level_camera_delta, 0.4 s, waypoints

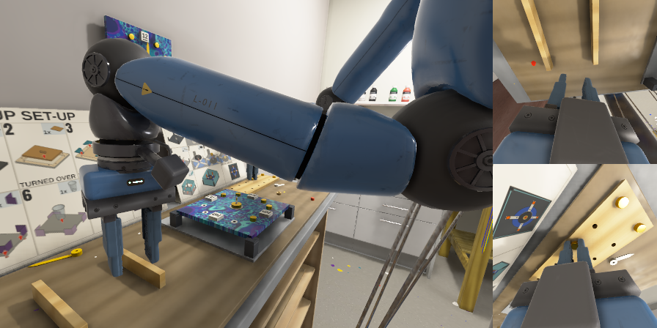R 36 249 926, 0 100 0, 93 0 37, 13. L -138 188 271, 0 100 0, 76 0 65, 34. Base. Camera 1136, 1 21 98, 100 -5 0

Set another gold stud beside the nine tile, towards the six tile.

R500482499500500500487 L500500500 B500500500
